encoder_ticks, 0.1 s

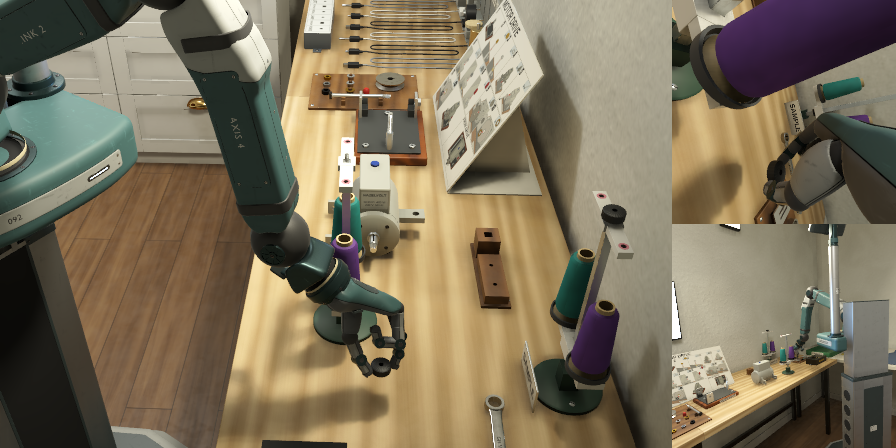R joints -24 54 115 -33 -39, 557 208 81, 36 -26 -90, 59 81 0, 13, tips 15 27 124, 16 67 125, 6 44 66. Torso joints 762. Base. Camera 914 -401 848, -46 65 -60, 81 58 0
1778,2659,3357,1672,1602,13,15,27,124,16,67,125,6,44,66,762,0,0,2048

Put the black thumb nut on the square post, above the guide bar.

1775,2562,3401,1726,1605,0,15,31,123,16,63,124,6,45,66,762,0,0,2048
